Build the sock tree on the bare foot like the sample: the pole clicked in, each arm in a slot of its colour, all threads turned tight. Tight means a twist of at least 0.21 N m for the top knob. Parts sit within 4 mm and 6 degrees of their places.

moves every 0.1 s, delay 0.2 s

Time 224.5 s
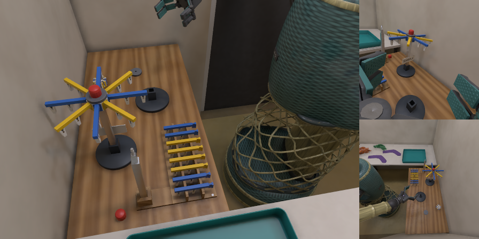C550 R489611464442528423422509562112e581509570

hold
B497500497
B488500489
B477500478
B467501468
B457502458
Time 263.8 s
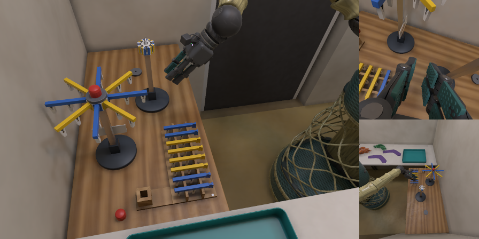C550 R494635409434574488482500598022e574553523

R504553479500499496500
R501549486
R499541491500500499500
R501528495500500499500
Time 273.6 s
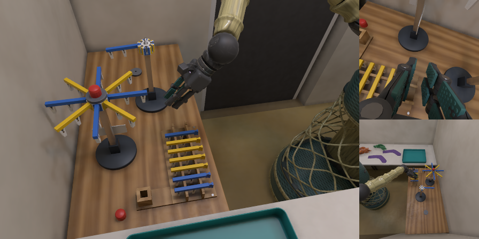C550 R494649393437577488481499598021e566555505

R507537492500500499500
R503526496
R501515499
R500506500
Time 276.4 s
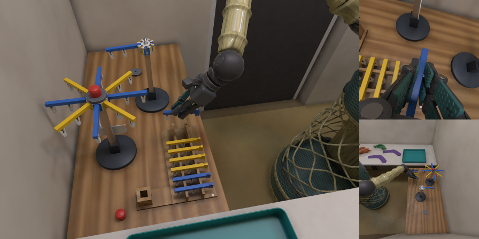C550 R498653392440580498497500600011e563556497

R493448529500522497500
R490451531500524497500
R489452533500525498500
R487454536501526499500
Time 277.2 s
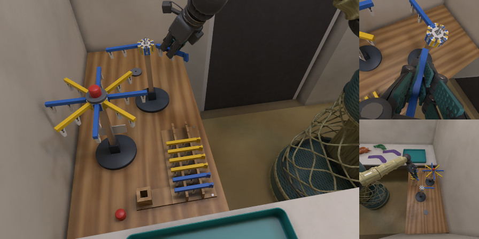C550 R489610420457583534562501578011e574540502

R473478548503524502500
R470487549504522502500
R468498549504521502500
R468512545504519502500
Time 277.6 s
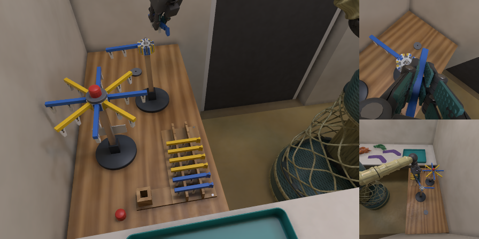C550 R478599440471582550586500550011e576538501

R470523539503516502500
R477531529503513501500
R485533518502509501500
R493526508501505501500
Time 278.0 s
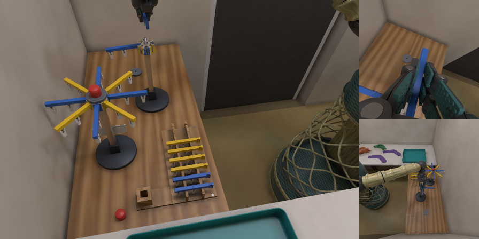C550 R465605459485580559597500526011e570544498

R499516502e494510502
R501507500
hold
R500500500500501500500
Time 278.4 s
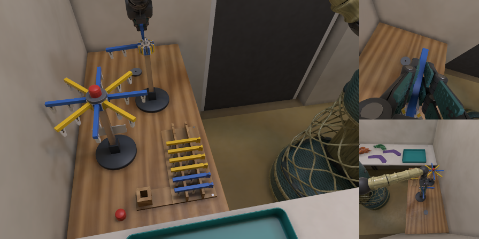C550 R462615462488579560598500519011e566550496

hold
hold
R502501501
R504502503
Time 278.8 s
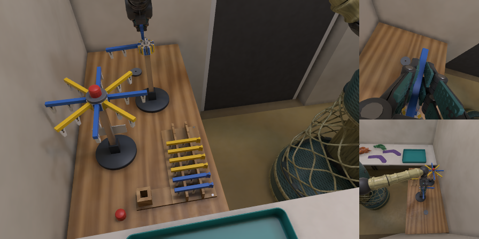C550 R462615462488579560598500518011e566551496

R504502504500499500500
R503502502
R502503500
R501504499
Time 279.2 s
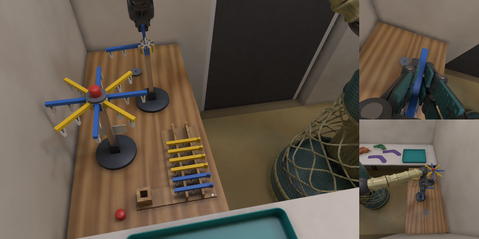C550 R463616463488579560598500519011e566551498

R500505500
R500505500
R500505500
R501505499
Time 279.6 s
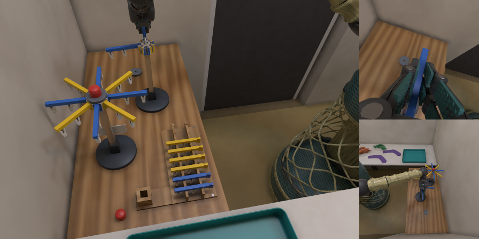C550 R463619463488579560598500519011e566551499

R501505499
R500505500
R500505500
R501505500
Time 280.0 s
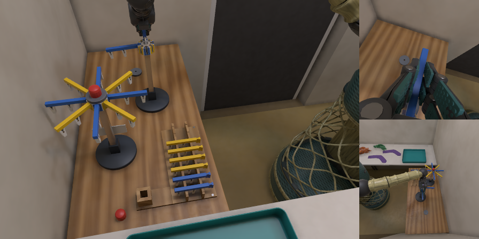C550 R463621463488579560598500519011e566552499

R501505500
R500505499
R500503499
hold
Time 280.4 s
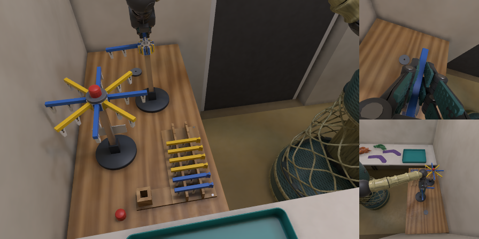C550 R463624464488579560598500519011e565553499

R501499500
hold
hold
hold
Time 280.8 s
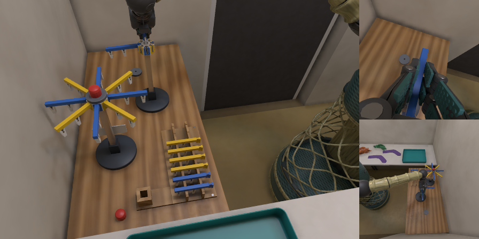C550 R463624463488579560598500519011e565553499

hold
hold
R500500500500500500510
hold
hold
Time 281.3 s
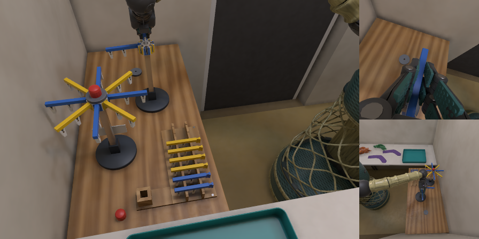C550 R463624463488579560598500519011e565553499

R501499499
R501492499
R501480499
R502468495501498500500
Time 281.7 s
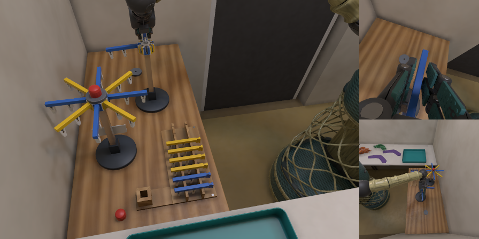C550 R463624463488579560598500519021e565553499

R503461487501494500500
R506463472500490500500
R512474456500486500500
R516489446501482501500
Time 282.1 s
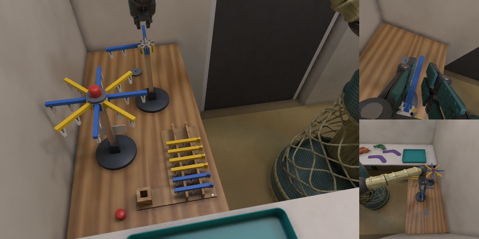C550 R464610460484579560597500525021e568548498

R518502442501479501500
R519513444501477500500
R519521447500476500500
R520527449500475500500
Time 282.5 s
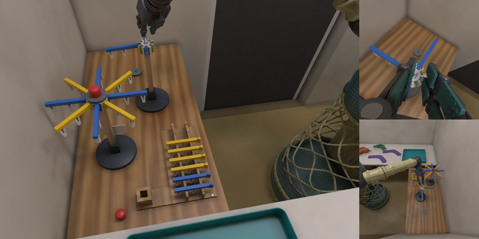C550 R471607436467578554585500552021e571541493

R521531451500473500500
R521535453499472500500
R520538456499473499500
R520542459499473499500e491515503
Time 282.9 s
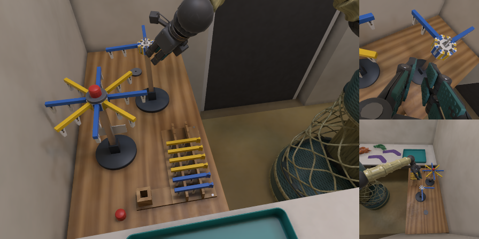C550 R481619414448577538559500581021e571541491

R520544460499473499500e489518503
R520546463499475499500e488519501
R520548465499476499500
R519550468499478499500
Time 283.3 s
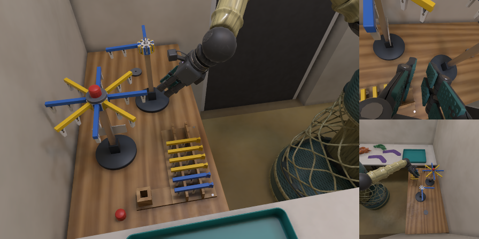C550 R490637395438577515522499598021e567546491

R518552471499480499500
R515551477499484499500
R512546484500488499500
R507536491500492499500
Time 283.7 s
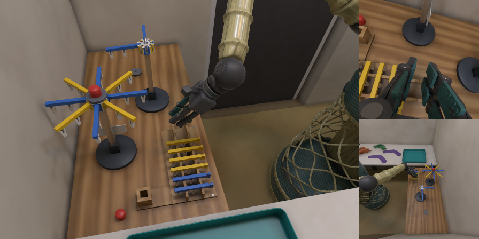C550 R498659382438578495491499600021e562555488

R503524497
R501514500
hold
R500501500
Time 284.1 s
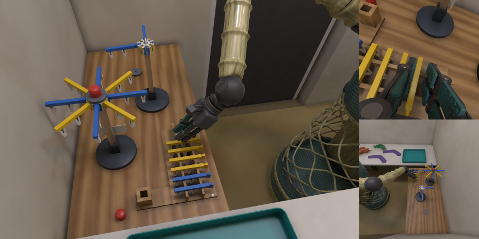C550 R501673378439579489482499598021e558562485

hold
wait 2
R500505500500499500500
R500510500
R500515500
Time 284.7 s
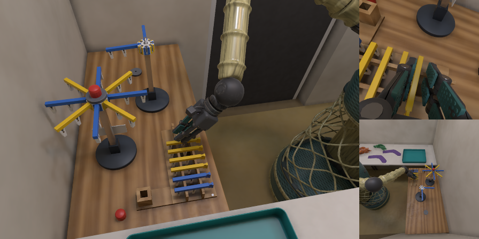C550 R501673378440579489482500598021e557563485

R500516500499499500500
R500514500
R500511500
R501506499
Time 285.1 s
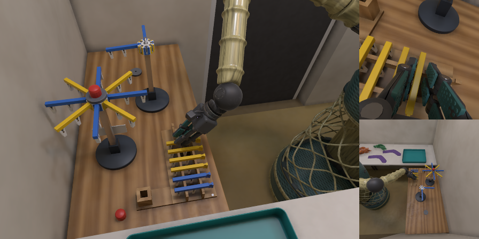C550 R501679378440579488480500598021e556567484

R501501499500500500479
R500501500
hold
hold
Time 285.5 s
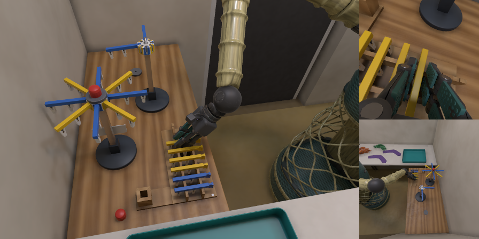C550 R501682378440579487480500598021e555569484

R500498500
R500488500
R500476500
R499465502500502500500
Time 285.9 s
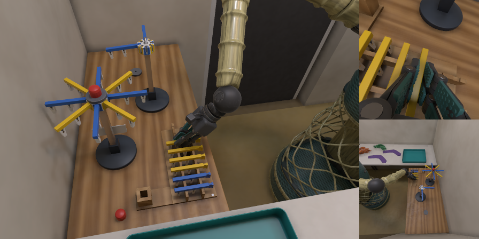C550 R501682378440579487480500598011e555569484

R498459505500503501500
R494453511500505501500
R490449519500507501500
R488448524500508502500
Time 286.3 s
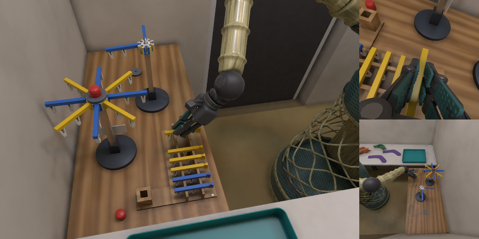C550 R500666380439578489483501599011e559561487

R486450526501509503500
R484452528501511503500
R483453530500512503500
R482454532500512503500
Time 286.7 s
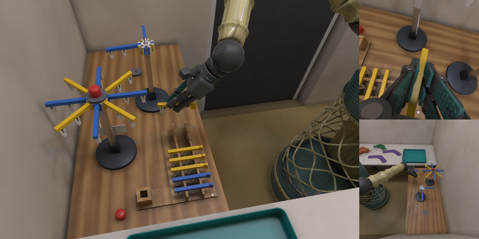C550 R494643391435576497496500600011e566551496

R480455534501513502500
R479458534501513501500
R477460535501513501500
R476462537501513500500
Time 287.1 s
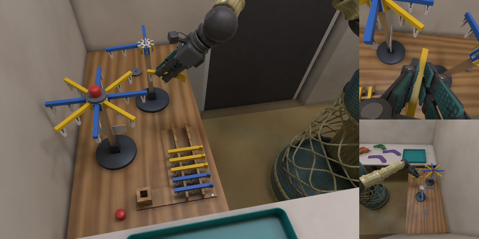C550 R486626404433574508512501599011e572543503

R474465539500513499500
R472469541500513499500
R471474542500512498500
R468481543499511498500
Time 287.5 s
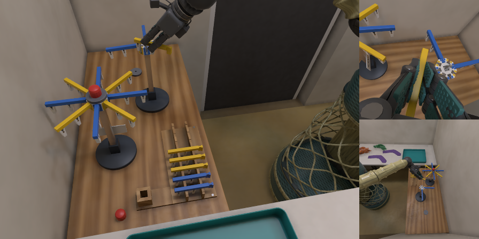C550 R474607423437575522533500594011e576540508

R466489543499510498500
R466504542500509498500
R469518538500508499500e488519502
R477528527500507500500
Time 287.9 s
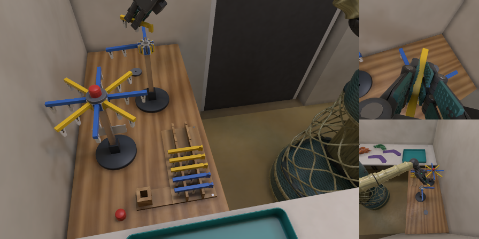C550 R459600442445578530548500587011e576542510

R486533516500505500500
R494526505
R499515500
R502506499
